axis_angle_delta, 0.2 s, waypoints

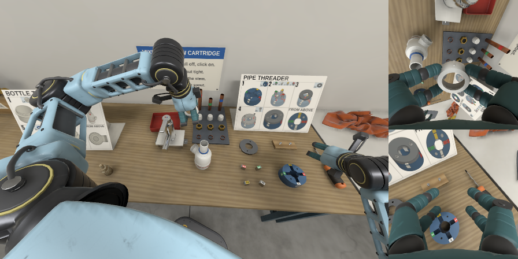R 540 -300 1010, 70 -10 -70, -14 -99 0, 46, tips 19 -31 131, 19 31 131, -19 31 131, -19 -31 131. L 434 188 1117, 39 -4 -92, 82 47 33, 31, tips 19 24 110, 19 -23 111, -19 -23 111, -19 24 111. Base. Head 25 50. Camera 123 33 1437, 58 27 -77, 42 -91 0

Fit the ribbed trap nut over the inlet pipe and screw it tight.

right position: 0.0 0.0 0.0; rotation: 0.63 0.37 0.69 0.1; gripper: 4.6; thumb: 0.0 0.0 0.0; index: 0.0 0.0 0.0; middle: 0.0 0.1 0.0; ring: 0.0 -0.1 0.0
left position: -3.9 -5.6 -2.8; rotation: -0.28 0.52 0.81 25.4; gripper: 1.6; thumb: 0.0 -1.1 -0.5; index: 0.0 1.8 -1.1; middle: 0.0 1.8 -1.1; ring: 0.0 -1.8 -1.1
base: 0.0 0.0 0.0
head: -0.1 0.0
